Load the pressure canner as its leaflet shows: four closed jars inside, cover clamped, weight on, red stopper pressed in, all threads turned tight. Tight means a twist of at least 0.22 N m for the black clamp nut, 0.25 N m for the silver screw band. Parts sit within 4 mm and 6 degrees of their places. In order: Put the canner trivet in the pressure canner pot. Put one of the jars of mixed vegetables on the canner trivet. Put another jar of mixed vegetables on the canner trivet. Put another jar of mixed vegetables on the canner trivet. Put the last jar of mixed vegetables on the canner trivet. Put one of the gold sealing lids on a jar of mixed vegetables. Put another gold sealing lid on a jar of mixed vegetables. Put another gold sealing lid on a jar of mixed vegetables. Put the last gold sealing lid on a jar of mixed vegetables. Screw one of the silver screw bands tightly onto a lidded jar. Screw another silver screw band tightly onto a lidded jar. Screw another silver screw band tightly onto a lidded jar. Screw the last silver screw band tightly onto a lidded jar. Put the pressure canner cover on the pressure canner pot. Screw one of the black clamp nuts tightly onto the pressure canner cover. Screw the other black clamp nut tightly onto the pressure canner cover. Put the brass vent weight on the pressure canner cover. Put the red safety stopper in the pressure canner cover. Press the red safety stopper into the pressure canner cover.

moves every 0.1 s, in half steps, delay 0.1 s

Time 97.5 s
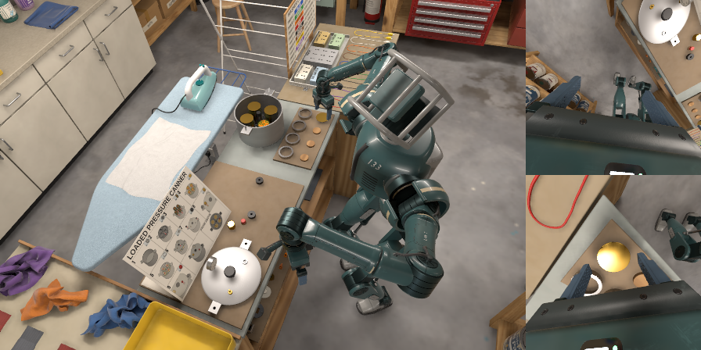C553 R536843596499600499552500415083e598750574 L493751359500600500478500598110e561715332

R501530498
R500532500
R500526500
R500514500
R500504500
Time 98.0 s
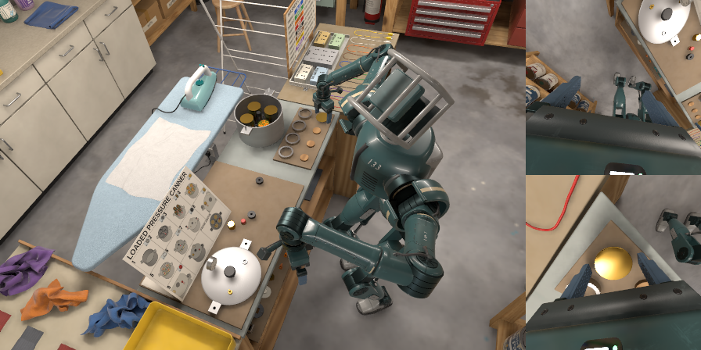C553 R537849596499600499552500415083e596752575 L493751359500600500478500598110e561715332

hold
R500500500500500500478
hold
hold
hold
hold
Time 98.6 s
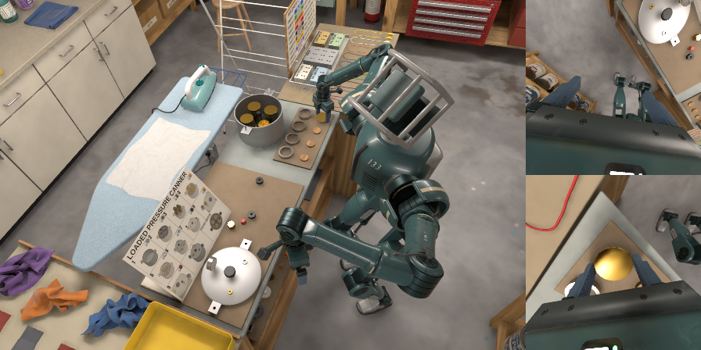C553 R536850596499600499552500415065e596752576 L493751359500600500478500598110e561715332

hold
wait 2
R500474500500494500500e511494493
R498446499500486500500e522482488
R492420497500476500500e523470486
R483406494500470500500e511466490
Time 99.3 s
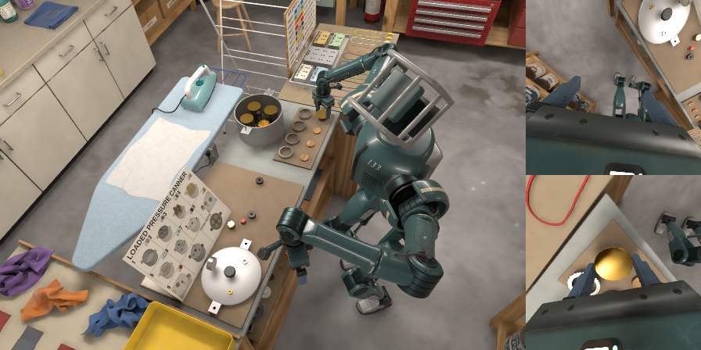C553 R536842595499600500558500419065e598750574 L493751359500600500478500598110e560715332

R462410488500466500500e496474500
R441420482500466500500e476482511
R422442475500466500500e452492524
R409460469500468500500e435508533
R402470468500470500500e422510534
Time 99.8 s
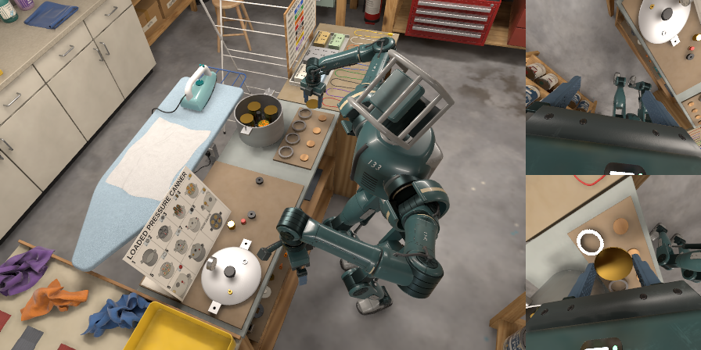C553 R521821590499600499581500441065e595744575 L493751359500600500478500598110e560715332

R400474468500470500500e414508532
R402476468500472500500e410514527
R402474468502472501500e409518521
R401474469502472501500e408520516
R401474469500472500500
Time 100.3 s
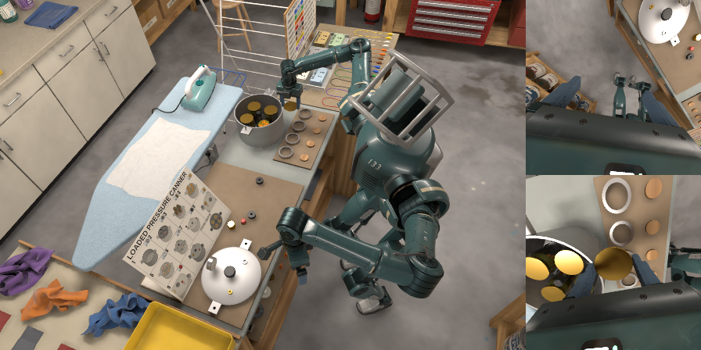C553 R494813581500600500594500465065e572748583 L493751359500600500478500598110e561715332

R402474468500470500500
R402476468502470501500
R408486471502474501500
R418496473500478500500
R447512483499484502500
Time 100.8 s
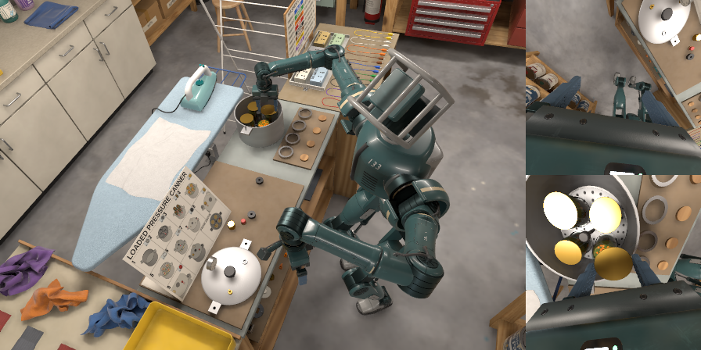C553 R468808572500600500600500491065e546752583 L493751359500600500478500598110e561715332

R478526493
R496520500
R500508500500500500500
hold
hold
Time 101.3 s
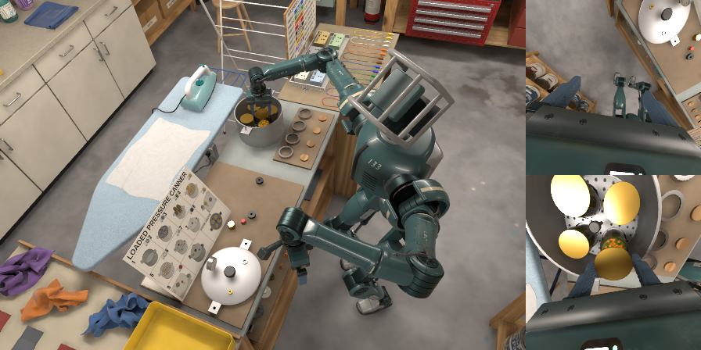C553 R463812571500600499600500496065e539753581 L493751359500600500478500598110e561715332

hold
R502518504
R504536505
R502546504
R502548501
R500544500
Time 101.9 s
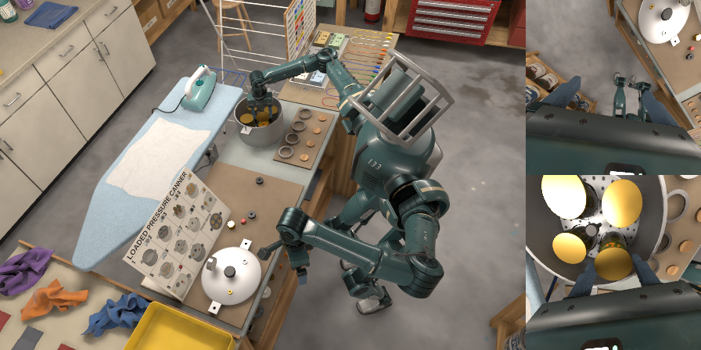C553 R464818571500600499600500496065e538754581 L493751359500600500478500598110e561715332

R500536500
R500522500
R500512500500500500510
hold
hold
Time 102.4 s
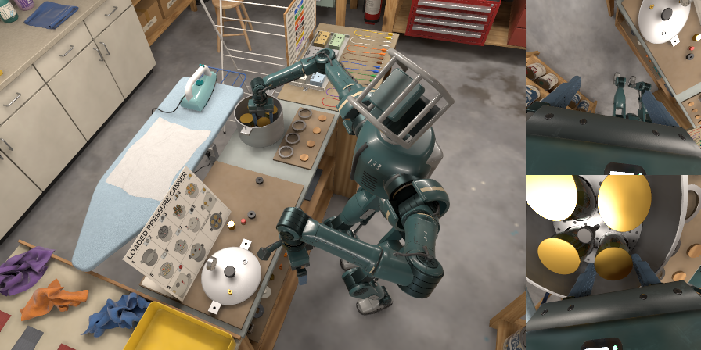C553 R464827571500600499600500496066e537755581 L493751359500600500478500598110e561715332

hold
hold
hold
R500478500500490500500
R503454499500480500512
R514432497500466500500
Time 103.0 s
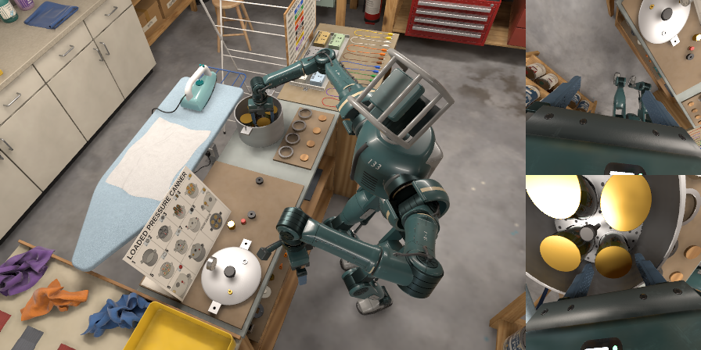C553 R464823571500600499600500501075e538755581 L493751359500600500478500598110e561715332

R531428491500456500500
R559454485500454500500
R583488481500454500500e579486514
R594504478500456500500e582490509
R593512475500460500500
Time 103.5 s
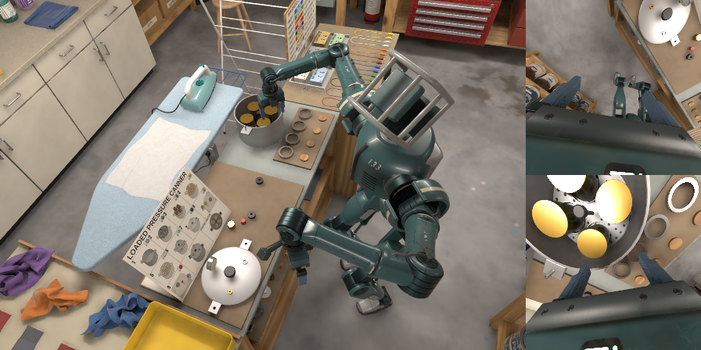C553 R479812568499600500591501541087e550751584 L493751359500600500478500598110e561715332

R585528477498464499500
R573548482498470499500
R545570488498482499500
R519588496498492499500
R506590499e475508503
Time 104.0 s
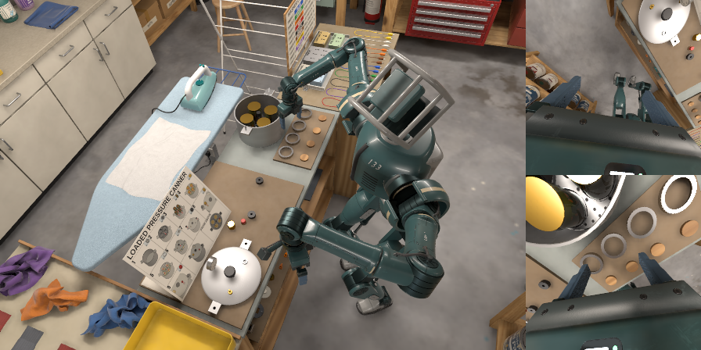C553 R497825563499600499578501563087e567747584 L493751359500600500478500598110e561715332

R500578500e470514503
R498558499
R500538500
R500518500
hold
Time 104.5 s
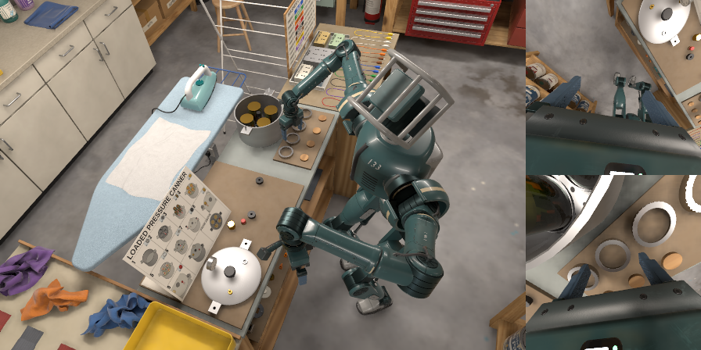C553 R497841564500600499577501563087e560749584 L493751359500600500478500598110e561715332

hold
hold
R500500500
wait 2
R498516499
R499534497
R499536497
R501528498
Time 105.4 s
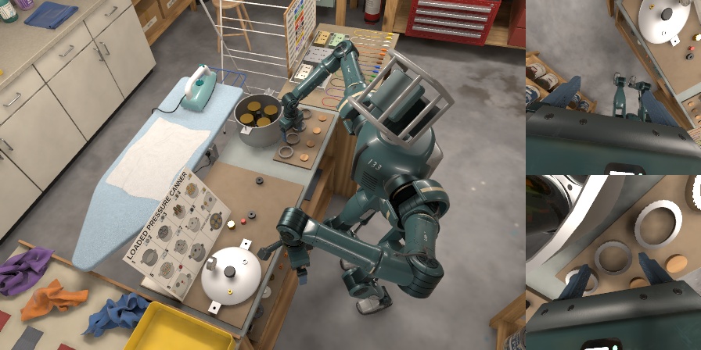C553 R497845563499600499577501563087e557750584 L493751359500600500478500598110e561715332

R501516498
hold
hold
R500500500500500500475
hold
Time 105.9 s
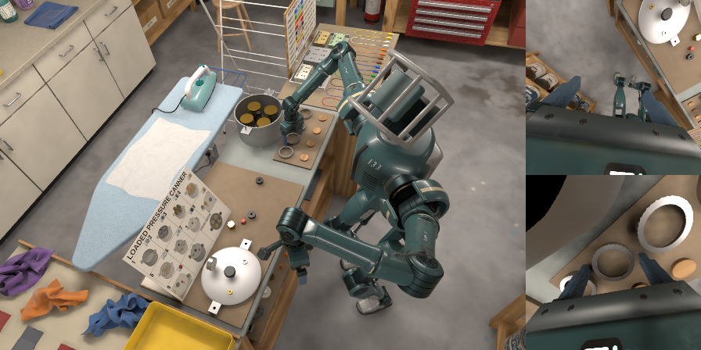C553 R497849563499600499577501563087e555750584 L493751359500600500478500598110e561715332

hold
hold
hold
hold
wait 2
R500474500
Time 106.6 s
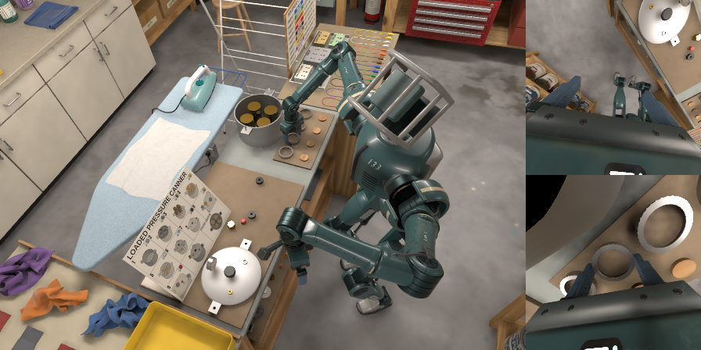C553 R497849563499600499577501563070e555750584 L493751359500600500478500598110e561715332

R499446502
R499420502
R498404499e548496499
R500398500
R499398502
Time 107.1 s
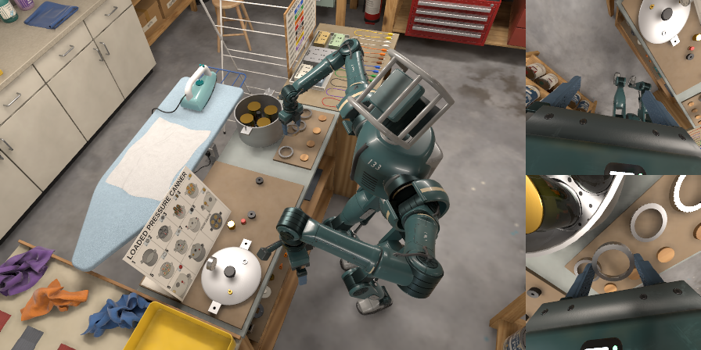C553 R496830563499600499577501563070e563748584 L493751359500600500478500598110e561715332

R488402511501496498500
R472414525501494498500
R449444544500490500500
R430474560500486500500
R420492568502484501500
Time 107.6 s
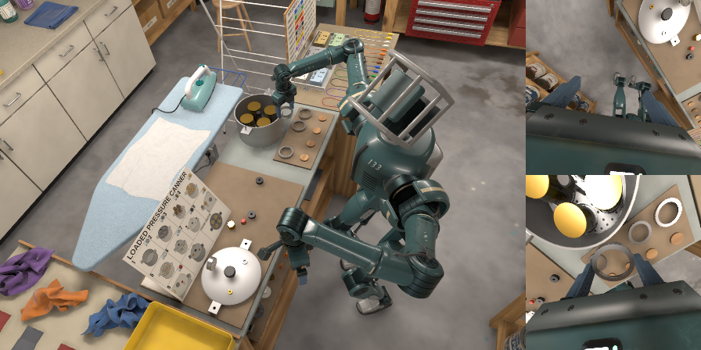C553 R491809568499600499574501567070e565748584 L493751359500600500478500598110e561715332

R418498571502482501500
R420498572503482499500
R418498571502484501500
R419498570502484501500
R422500569502482501500
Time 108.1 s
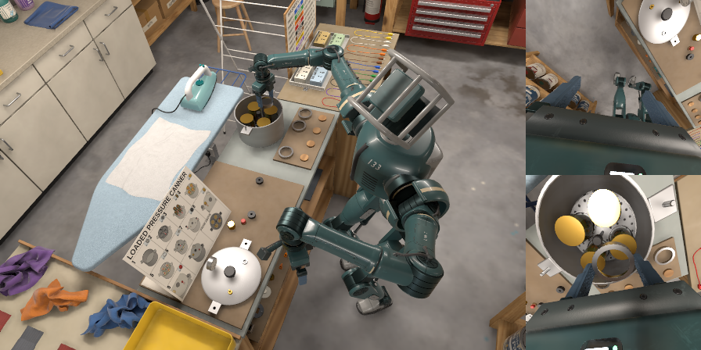C553 R467808589500600498562502579070e545752583 L493751359500600500478500598110e561715332

R430516563503484499500
R443532549503488499500
R466538528
R489536510
R501522503
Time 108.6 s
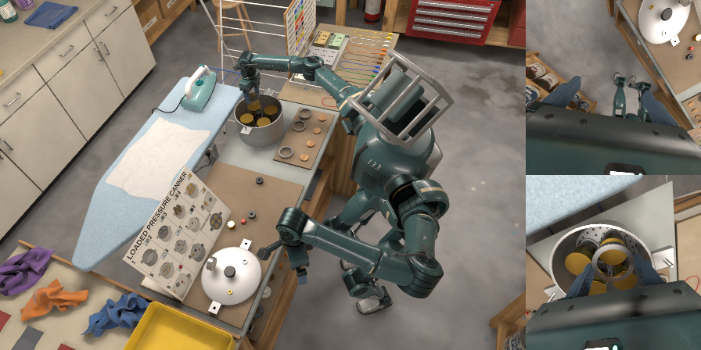C553 R453814600500600499553501585070e524757575 L493751359500600500478500598110e561715332

R502508501
hold
hold
hold
R500518500
R499538497
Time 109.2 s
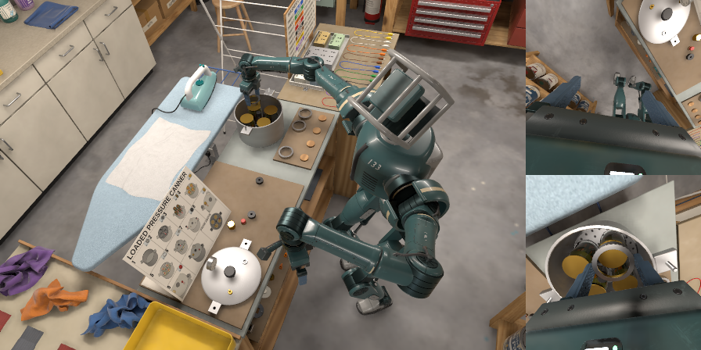C553 R453816601500600499553501585070e524758575 L493751359500600500478500598110e561715332

R498542496
R499536497
R500528500e497502498
R500520500500506500500e497498498
R500514500500544500500
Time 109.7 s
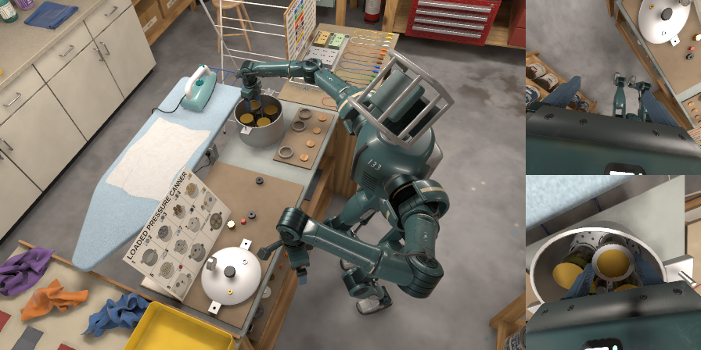C553 R453825600500600499553501584070e523760575 L493751359500600500478500598110e561715332

R500514500500586500500
R500514500500606500500
R500514500500610500500
R500514500500612500500
R500514500498612499500
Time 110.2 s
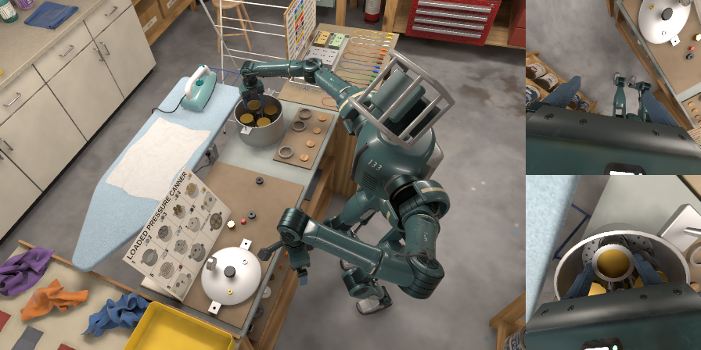C553 R453825600499600500596501527070e523760575 L493751359500600500478500598110e561715332

R500514500498610499500
R502514501500610500500
R502514501500612500500
R502514501498612499500
R502514501499610497500
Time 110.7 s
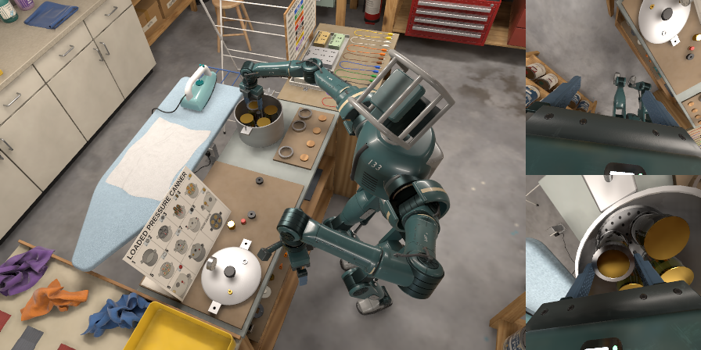C553 R453825600499600499572500431070e523760575 L493751359500600500478500598110e561715332

R503514499499610497500
R503514499499612497500
R503514499498612499500e497496501
R503514499498612499500
R503514499498610499500
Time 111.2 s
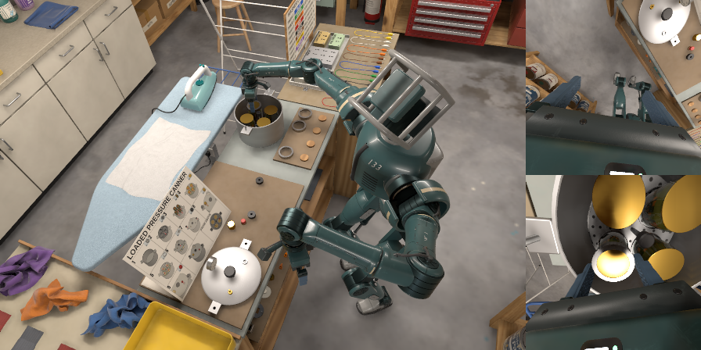C553 R453826600499600500477499403070e523760575 L493751359500600500478500598110e561715332

R501514498499610497500
R501514498499610497500
R501514498498612499500
R501514498498612499500
R501514498498612499500
